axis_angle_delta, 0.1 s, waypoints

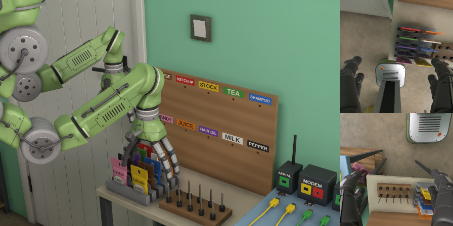R 325 -372 266, 0 0 -100, 0 100 0, 126, tips 18 -74 147, 18 74 147, -18 74 147, -18 -74 147. L 568 -74 266, 0 0 -100, 0 -100 0, 126, tips 18 74 147, 18 -74 147, -18 -74 147, -18 74 147. Base. Camera -744 -1139 1011, 77 50 -41, 54 -84 -3

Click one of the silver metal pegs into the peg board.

right position: -0.1 0.0 0.0; rotation: -0.67 -0.74 -0.07 0.2
left position: -0.1 0.0 0.0; rotation: -0.76 -0.64 -0.07 0.2
base: 2.9 -6.7 -0.1
